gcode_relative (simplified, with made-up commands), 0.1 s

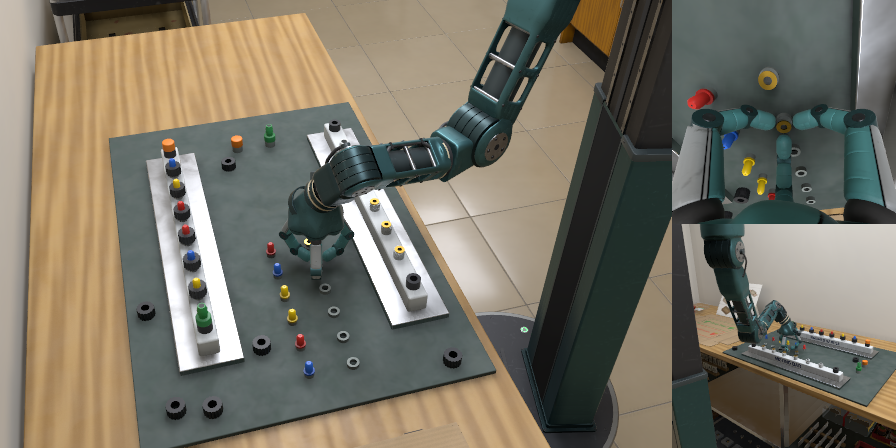R 473 188 880, 0 0 -100, -85 52 0, 24, tips 0 -20 136, 18 10 136, -18 10 136. Base. Camera 468 1140 1804, -2 -75 -66, -100 3 0

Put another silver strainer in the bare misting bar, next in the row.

G91 G1 X0.0 Y0.0 Z0.0 A0.0 B0.0 C0.0 S14.6
